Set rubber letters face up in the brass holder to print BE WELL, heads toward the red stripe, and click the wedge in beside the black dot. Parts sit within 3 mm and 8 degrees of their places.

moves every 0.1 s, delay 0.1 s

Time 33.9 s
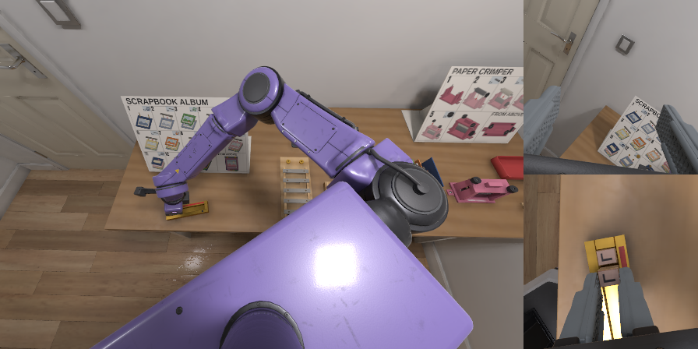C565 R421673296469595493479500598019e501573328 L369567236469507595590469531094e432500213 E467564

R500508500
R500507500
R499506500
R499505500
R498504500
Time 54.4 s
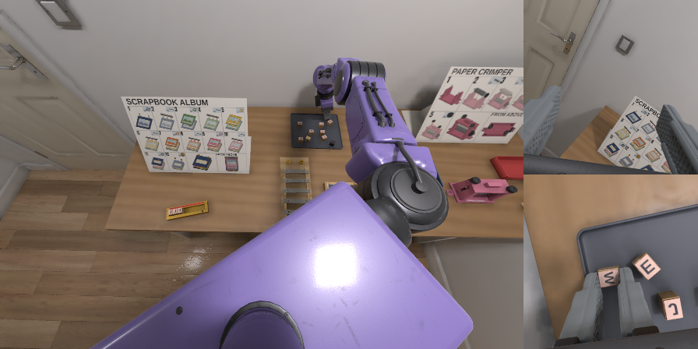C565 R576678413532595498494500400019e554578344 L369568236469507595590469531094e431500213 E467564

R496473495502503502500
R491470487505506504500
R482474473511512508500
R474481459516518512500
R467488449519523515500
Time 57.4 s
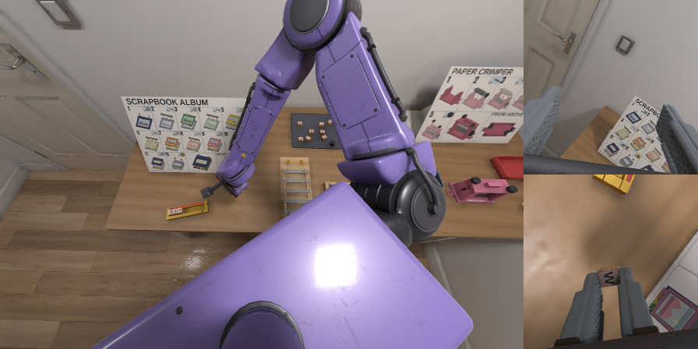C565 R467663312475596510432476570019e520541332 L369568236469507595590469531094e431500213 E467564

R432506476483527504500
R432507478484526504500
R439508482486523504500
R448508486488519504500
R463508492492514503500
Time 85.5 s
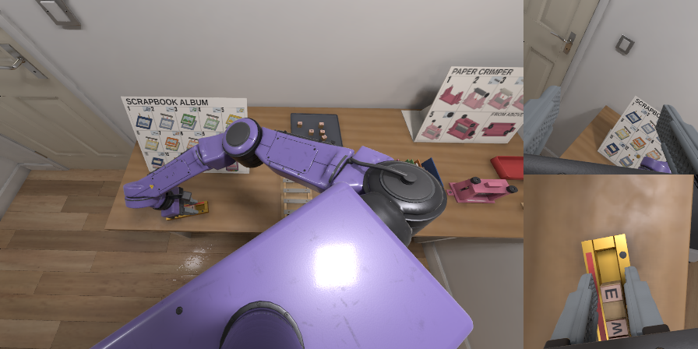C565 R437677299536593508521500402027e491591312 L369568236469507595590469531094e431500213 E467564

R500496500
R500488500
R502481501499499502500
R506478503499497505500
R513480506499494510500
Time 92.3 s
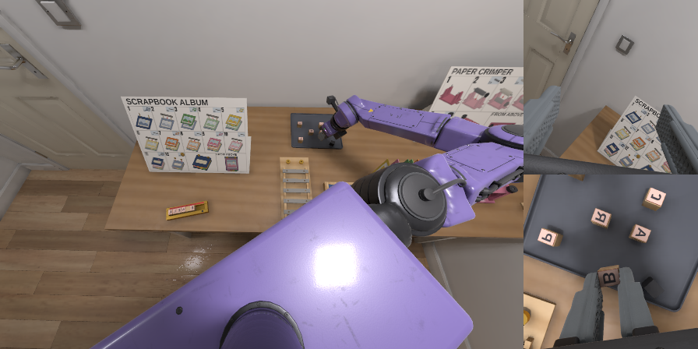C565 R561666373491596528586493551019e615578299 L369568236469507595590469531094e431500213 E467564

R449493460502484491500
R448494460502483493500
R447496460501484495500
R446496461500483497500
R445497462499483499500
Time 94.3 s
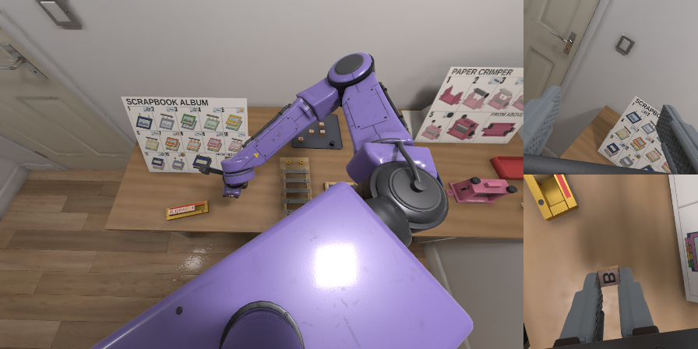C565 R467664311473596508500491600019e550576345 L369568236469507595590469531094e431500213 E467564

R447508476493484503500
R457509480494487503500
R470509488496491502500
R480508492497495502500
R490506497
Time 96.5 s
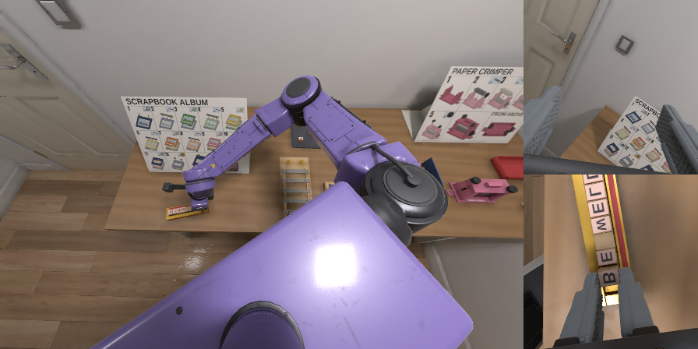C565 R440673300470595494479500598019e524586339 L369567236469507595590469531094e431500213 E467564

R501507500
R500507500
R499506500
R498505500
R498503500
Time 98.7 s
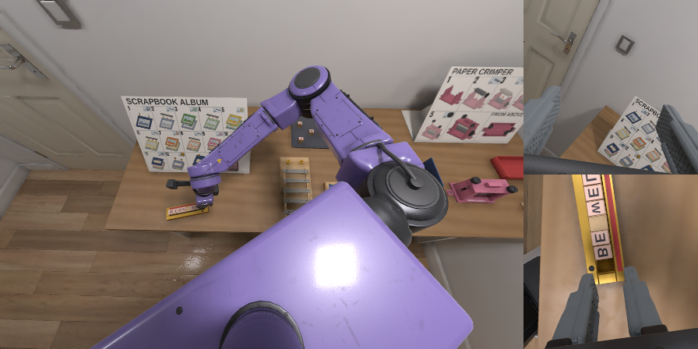C565 R447668303471596497475495597027e530580342 L369568236469507595590469531094e432500213 E467564

R564493529510490495500e551477507
R564495529510490495500
R564496530509490494500
R564497530509490493500
R564498531508490493500
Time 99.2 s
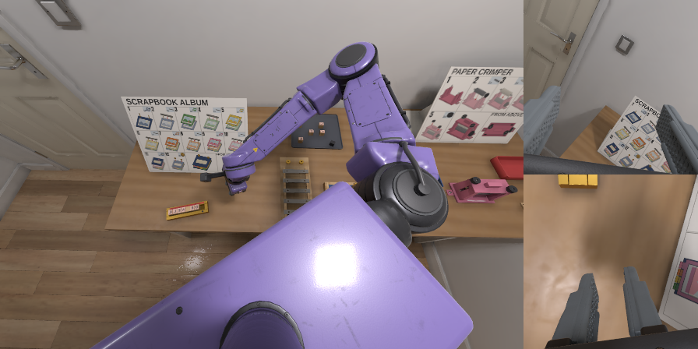C565 R473665316476597508461483591027e551570345 L369568236470507595590469531094e431500213 E467564

R564498531508490492500
R564499532507490492500e559490481
R563499532507490491500
R563500533506491491503
R563500533506490491500
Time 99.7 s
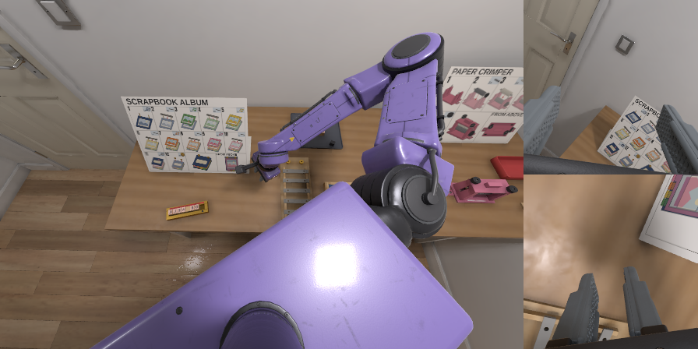C565 R500663329484597516446478582027e576564339 L369568236470507595590469531094e431500213 E467564

R563501534505490490500
R563501534505490490500
R561502534505490490500e563556432
R560503533504490490500e553562427
R563504533504491489500
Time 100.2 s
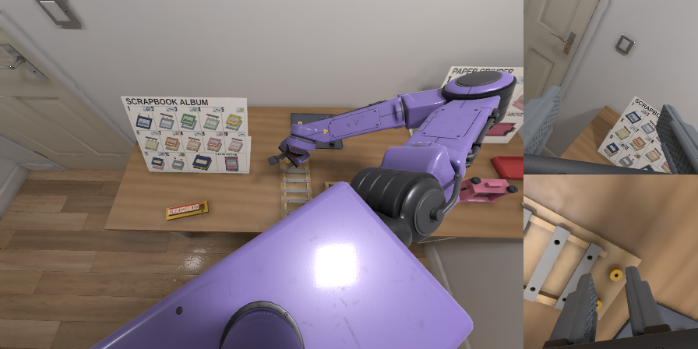C565 R526663344493597522432479571030e604572319 L369568236470507595590469531094e431500213 E467564

R565505534503491488500
R564505536503491488500
R563505537502490488500
R563506537502490489500
R562507537502490489500
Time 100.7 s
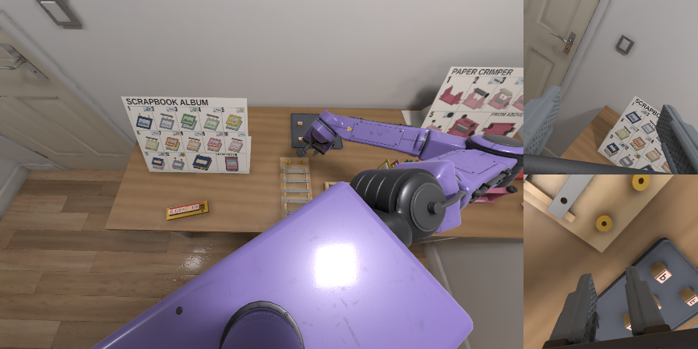C565 R551665358504597526421487560030e615586298 L369568236469507595590469531094e431500213 E467564

R558509535502492489500e502501494
R549509531502493490500
R537510524502495492500
R525510517502496495500
R515508509501498497500
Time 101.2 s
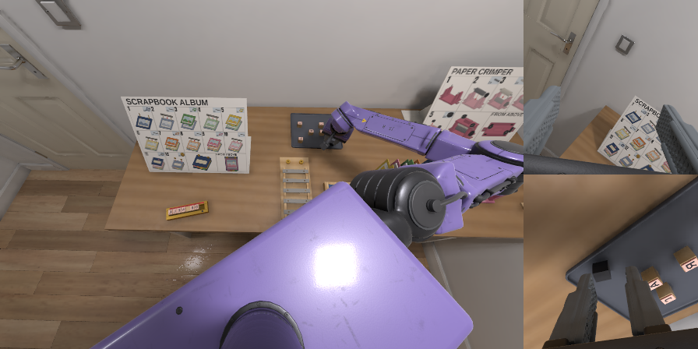C565 R573669372514595529413497549030e615586296 L369568236469507595590469531094e431500213 E467564

R508505504
hold
hold
hold
R501503502500499499497
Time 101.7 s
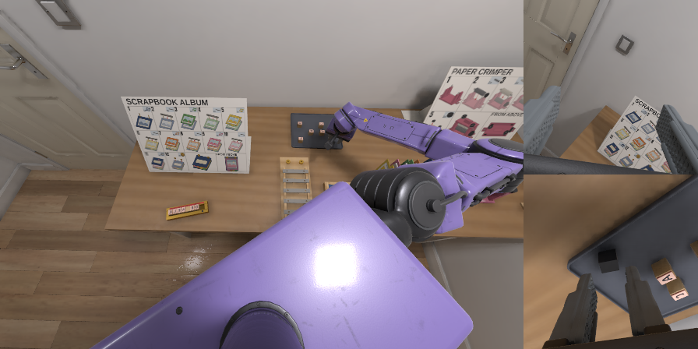C565 R577671374516594530412499548030e615586297 L369568236469507595590469531094e431500213 E467564

R502507504500498499500
R502512505
R502514505
R502513504
R502510504
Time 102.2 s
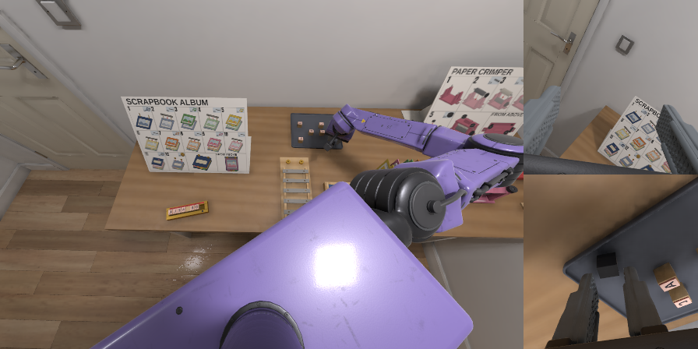C565 R578675376516594530411500546027e614585299 L369568236469507595590469531094e431500213 E467564

R501506502
R501504501
hold
hold
hold
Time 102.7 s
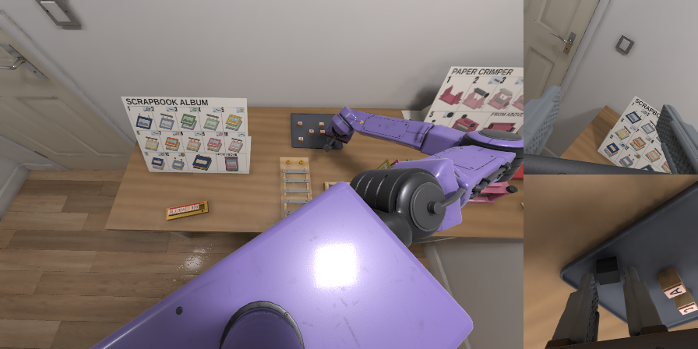C565 R578677377516594530411500546027e613585301 L369568236469507595590469531094e431500213 E467564

R500500500500500500473
hold
R500500500
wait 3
R500492500
R499483500
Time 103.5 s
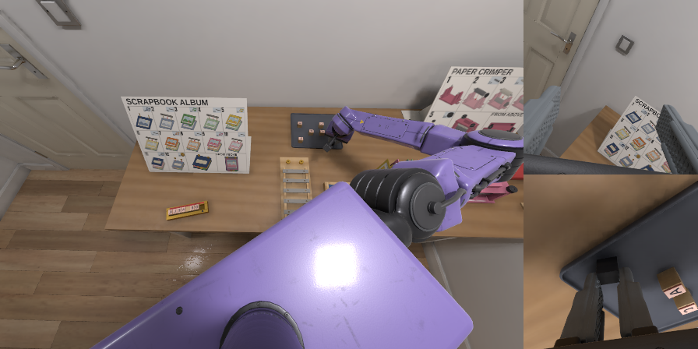C565 R578677377516594530411500546018e613585301 L369568236469507595590469531094e431500213 E467564

R494473496500501500500
R487470490500503500500
R471473480500505502500
R457480470500508503500
R446487464500509505500
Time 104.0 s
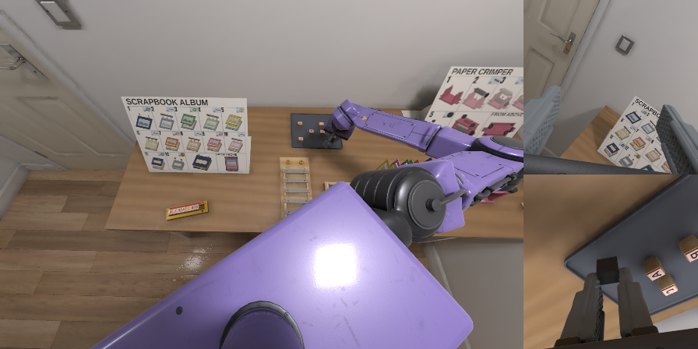C565 R573667373516594530413499549018e615585297 L369568236469507595590469531094e431500213 E467564

R442491462500510506500
R441494462499510507500
R440495462499511507500
R439496463499511508500
R439497463499510508500
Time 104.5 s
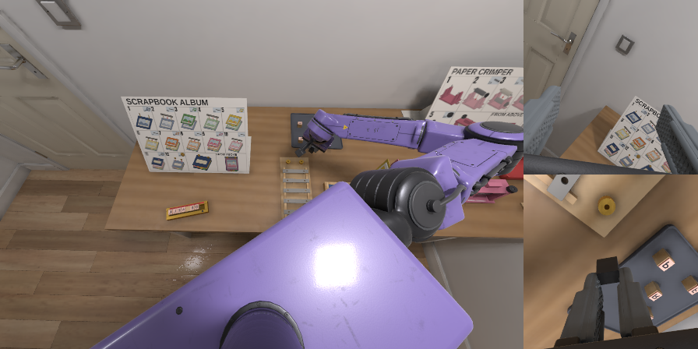C565 R548663357512595528422492562018e612582304 L369568236469507595590469531094e431500213 E467564

R439497464499510507500
R440498464498510506500
R439499465497511506500
R438500464496511506500
R437501464496511506500
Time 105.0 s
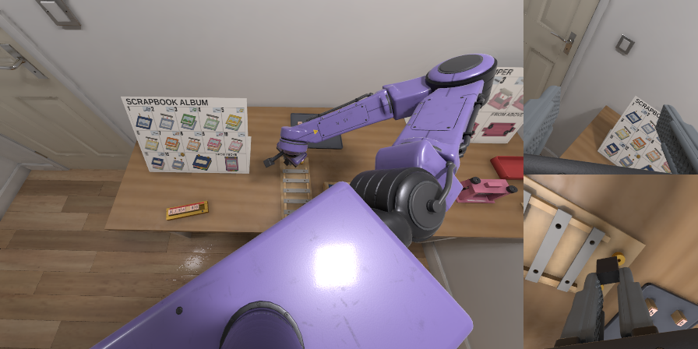C565 R523662342508596525434486574018e593566329 L369568236469507595590469531094e431500213 E467564

R437501464496511506500
R437501465496511506500
R436501467496511506500
R436502467496511505500
R435503468496511504500e436518508
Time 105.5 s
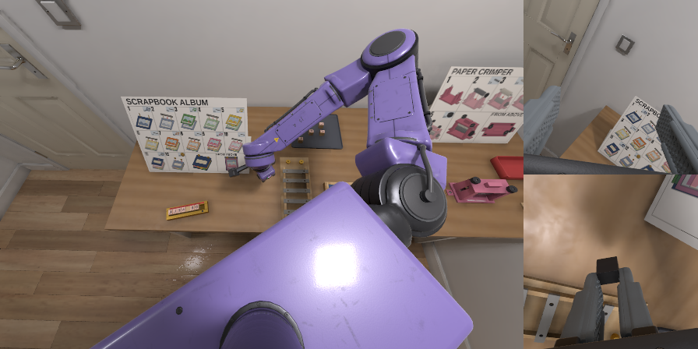C565 R497663327505598519448486584018e563564343 L369568236469507595590469531094e431500213 E467564

R436503469496511501500
R436504469496511498500
R437504470497512495500
R437505470497512492500
R438506471498512489500
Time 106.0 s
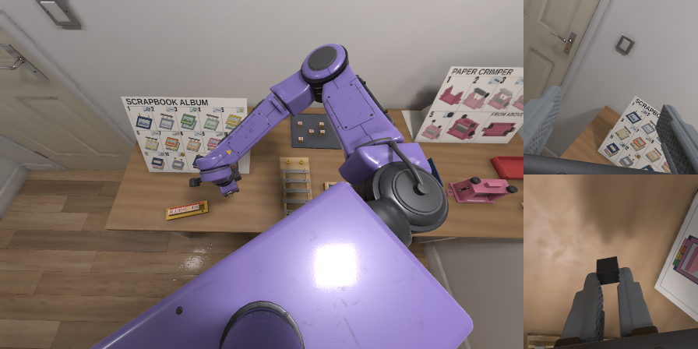C565 R471664314510599514462491592018e534571344 L369568236469507595590469531094e431500213 E467564

R440507471498512487500
R448508475499511487500
R457508479499509489500
R471509486500506492500
R482509491500503494500
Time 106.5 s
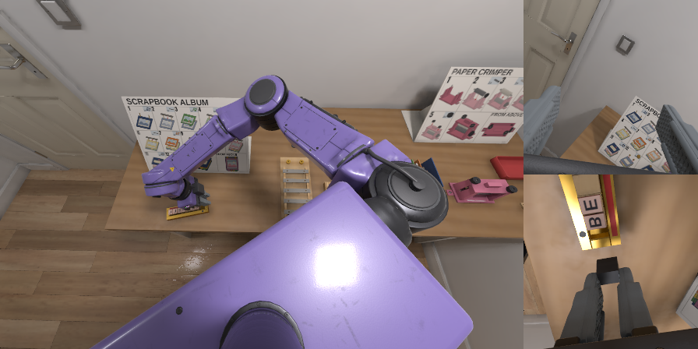C565 R449667303530595508477499597018e504578329 L369568236469507595590469531094e432500213 E467564

R491507497
hold
hold
hold
hold
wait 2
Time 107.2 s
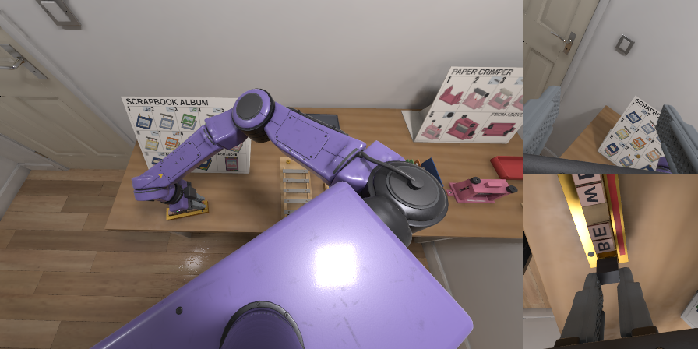C565 R445670301534594508478500598018e497581323 L369568236469507595590469531094e431500213 E467564

R501500500
hold
hold
R501499500500501500500
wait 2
R500503500
R499507500500500501500
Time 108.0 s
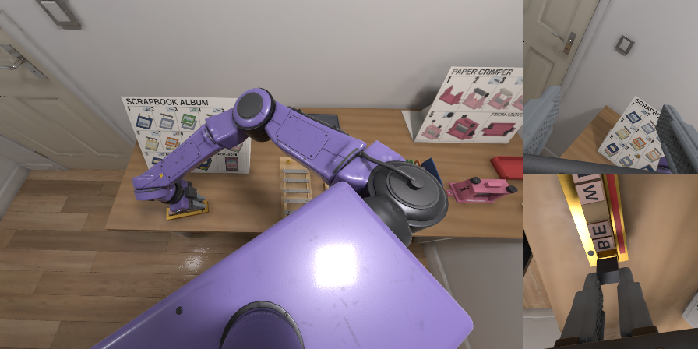C565 R445669301534594508479500598018e497581323 L369568236469507595590469531094e431500213 E467564

R499510500
R499510500
R500510500
R500509499
R500508500
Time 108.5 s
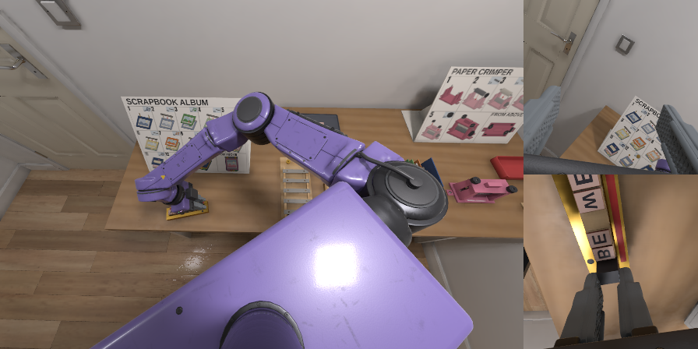C565 R445673301533594507479500598018e497583323 L369568236469507595590469531094e431500213 E467564

R500508500
R501508500
R501508500
R501508500
R501508500
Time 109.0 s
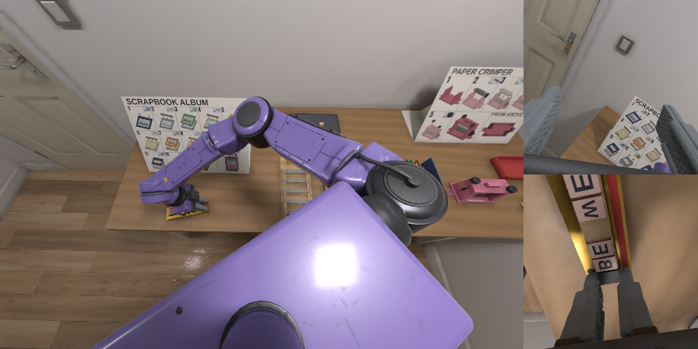C565 R445676301533594508479500598018e497585322 L369568236469507595590469531094e431500213 E467564

R502510500
R502511501
R502511501
hold
hold
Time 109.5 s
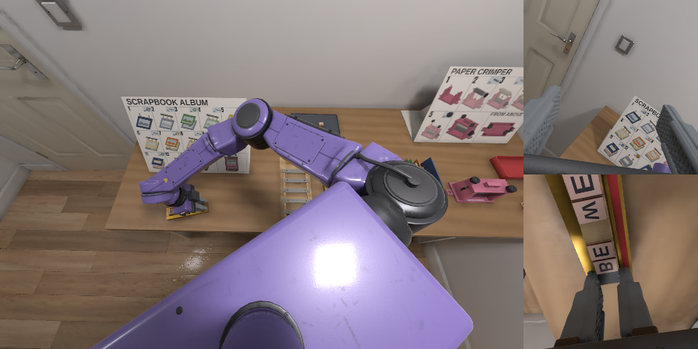C565 R444677302533594508479499598018e496586322 L369568236469507595590469531094e431500213 E467564

R501506501
R501501501
R500499501
R500497500
hold
R500496500
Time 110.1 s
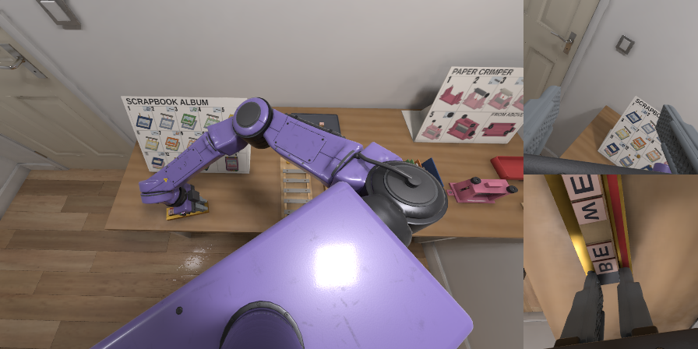C565 R445677301534594507479500598018e497585321 L369568236469507595590469531094e432500213 E467564

R500497500
hold
hold
R500500500
R500501500
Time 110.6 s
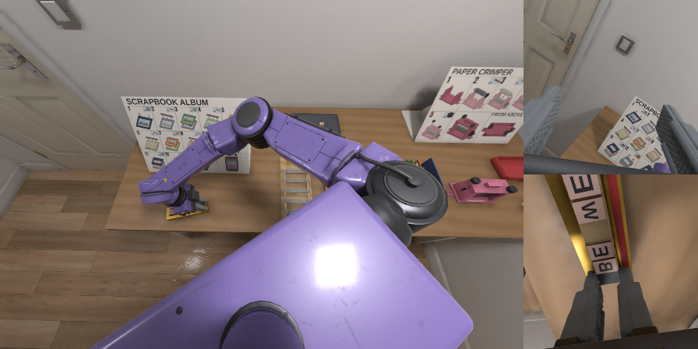C565 R445676301534594508479500598018e497585321 L369568236469507595590469531094e432500213 E467564

hold
R500500500500500500517
hold
hold
hold
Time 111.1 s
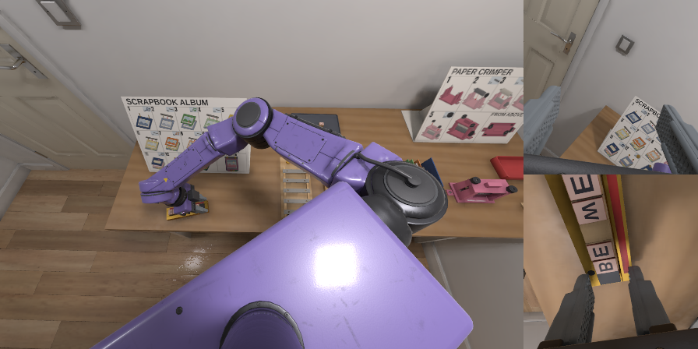C565 R445677301533594507479500598035e497586322 L369568236469507595590469531094e431500213 E467564

R500499500
R500493500
R500484499500500501504
R498473499500500502500
R494464497500500505506
R488460496500500510500
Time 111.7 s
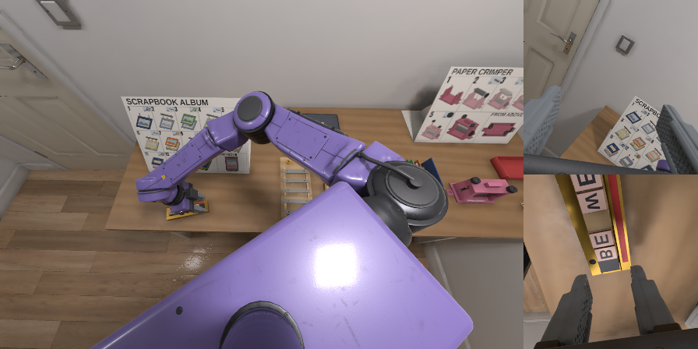C565 R445671301532594508479499598045e497583323 L369568236469507595590469531094e431500213 E467564

R483460494500499516503
R481466493500499520500
R481471493500499522503
R482476493500499522500
R483479494500499523500e521499515
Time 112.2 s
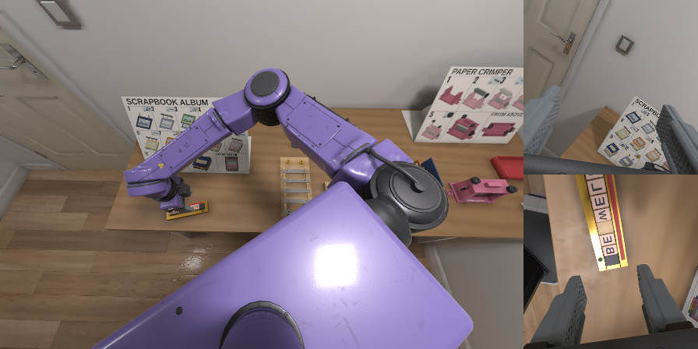C565 R438656298508599508479494598051e503574330 L369568236469507595590469531094e431500213 E467564

R483481494501499523500e520503513
R484482495501499522503
R486484495500500519500
R489487496500500516500
R491491497500500512500
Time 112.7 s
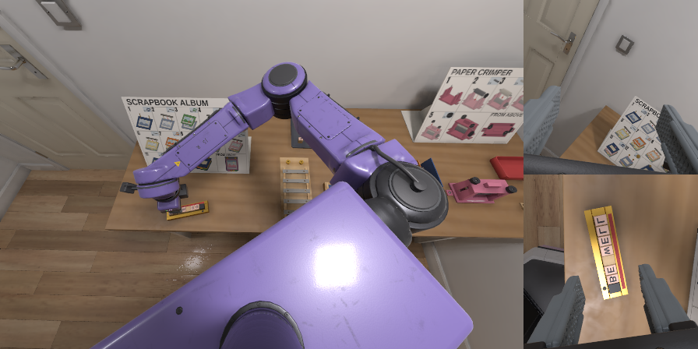C565 R431648296476597509481487597054e512575335 L369568236469507595590469531094e431500213 E467564

R494494498500499509500
R497497499
hold
hold
hold
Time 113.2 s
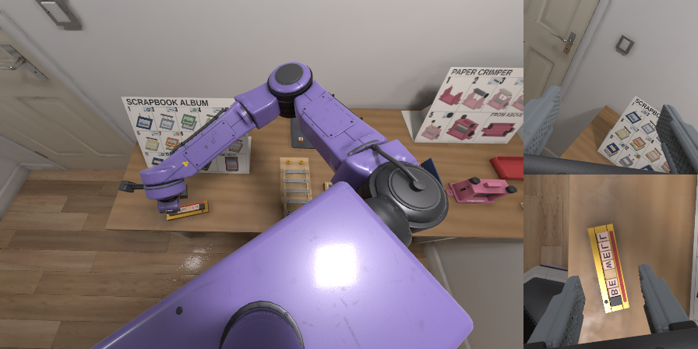C565 R429646296467594508481485597054e515576337 L369568236469507595590469531094e431500213 E467564

hold
hold
hold
hold
hold
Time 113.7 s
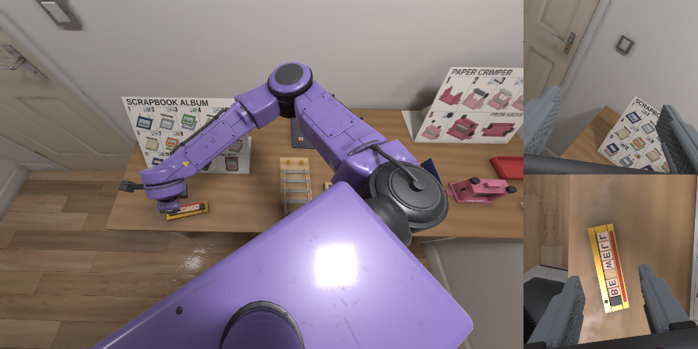C565 R429646296467594508481485597054e515576337 L369568236469507595590469531094e431500213 E467564

hold
hold
hold
hold
hold
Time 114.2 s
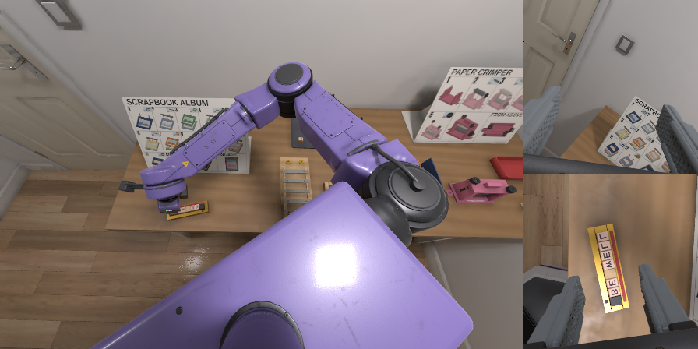C565 R429646296467594508481485597054e515576337 L369568236469507595590469531094e431500213 E467564

done
